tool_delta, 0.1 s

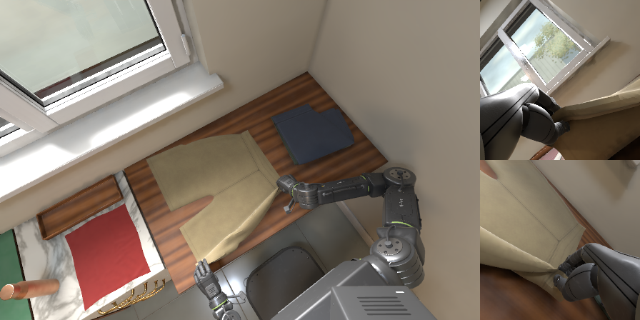R 124 1020 276, 1 100 1, -56 0 83, 0, tips 16 46 98, 16 55 106, 4 47 103, -11 46 102, -23 48 92. L -179 985 -8, -42 58 69, 30 81 -50, 0, tips 13 -36 103, 17 -48 106, 3 -47 105, -11 -41 102, -23 -43 92. Base. Camera 1068, -5 93 37, 100 5 0

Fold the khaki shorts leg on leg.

R499513489500500500500t502517489i500476491m500495497r500500500l500500500 L502463507489501500500t504469481i499523489m501510495r500501500l500499500 B500500500
